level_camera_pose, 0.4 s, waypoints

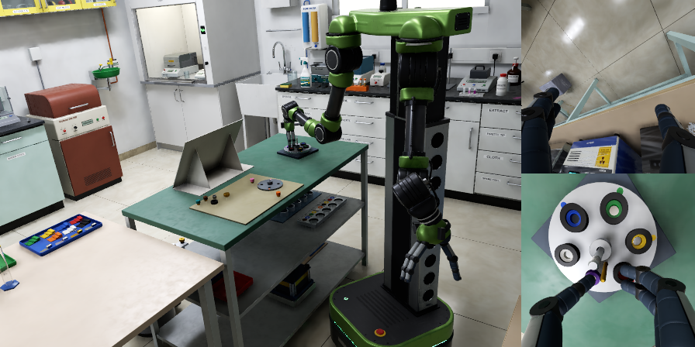R 95 788 2378, -1 100 3, 13 3 -99, 34, tips 0 -26 146, 12 25 146, -12 24 146. L 386 725 980, -13 93 -35, 97 19 16, 126, tips 0 75 145, 12 -74 147, -12 -74 147. Base. Camera 848, -4 37 93, 100 9 0
R524697845499600503513503401034t500500500i500500500m500500500 L597681495487593465597519516126t500500500i500500500m500500500 B500500500

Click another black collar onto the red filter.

R523697845500600505513505401037t500501500i500503504m500502503 L596680496488593465597519516126
